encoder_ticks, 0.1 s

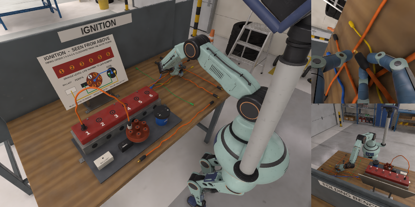R joints 15 59 74 -74 59 -47, 542 -379 863, -8 -85 -52, 4 52 -85, 26, tips 0 -30 146, 14 8 146, -14 9 147. Torso joints 275. Base. Camera 4 670 1621, 43 -58 -69, -80 -60 1
2224,2719,2884,1210,2714,1508,26,0,-30,146,14,8,146,-14,9,147,275,0,0,2048

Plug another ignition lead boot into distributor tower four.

2224,2720,2884,1209,2715,1507,25,0,-30,147,15,8,146,-13,9,147,275,0,0,2048
